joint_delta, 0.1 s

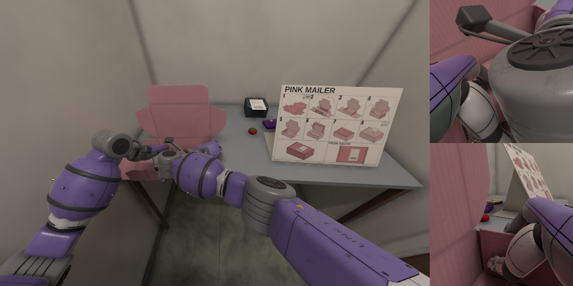R joints 85 -13 -82 54 -14 -111 145, 605 31 40, 68 -20 -70, 15 -91 40, 4, tips 17 28 123, 21 49 125, 4 44 124, -13 47 121. L joints 46 31 -7 111 46 -88 22, 493 192 31, -19 -30 -94, -98 12 16, 92, tips 16 5 123, 21 -101 126, 4 -102 126, -13 -104 121. Torso joints 372. Base. Head 4 44. Camera 182 4 476, 72 5 -69, 6 -100 0

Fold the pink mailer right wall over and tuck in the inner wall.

R494477497447498533509496t497508498i498487494m501495497r500500500 L509491488452521485492499t500500500i500498499m500500500r498511503 T499 B500500500
